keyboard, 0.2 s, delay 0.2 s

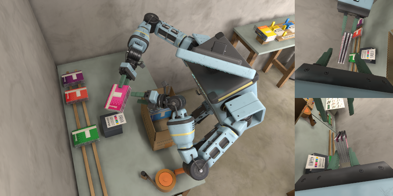R -105 887 748, -28 28 -92, -37 -91 -17, 28. L -26 865 664, -89 30 34, 37 92 15, 70. Base. Camera 1211, 2 79 61, 100 -3 0

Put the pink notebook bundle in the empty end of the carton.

R> x28 L> a6 f3 w1
